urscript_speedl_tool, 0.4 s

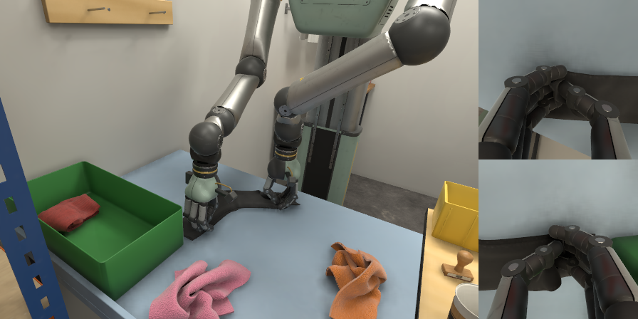R -67 485 605, -2 100 -4, -55 -4 -83, 0, tips 0 -3 142, 23 -2 143, 0 13 148, -23 -2 143. L 146 486 725, 1 100 0, -100 1 -1, 1, tips 0 8 143, 23 1 144, 0 -10 148, -23 1 144. Base. Camera 506, 2 44 90, 100 -5 0

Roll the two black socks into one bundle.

speedl(in_tool([0.001, 0.003, 0.000, 0.00, 0.00, 0.00]), a=5) # right
rq_move(242) # right
set_thumb([0.000, -0.046, 0.018]) # right
set_index([0.000, 0.033, 0.009]) # right
set_middle([0.000, 0.029, 0.008]) # right
set_ring([0.000, 0.031, 0.010]) # right
speedl(in_tool([0.000, -0.009, 0.001, 0.00, 0.00, 0.00]), a=5) # left
rq_move(226) # left
set_thumb([0.000, 0.026, 0.007]) # left
set_index([0.000, -0.021, 0.002]) # left
set_middle([0.000, -0.022, 0.002]) # left
set_ring([0.000, -0.024, 0.002]) # left
set_base([0.000, 0.000, 0.000])
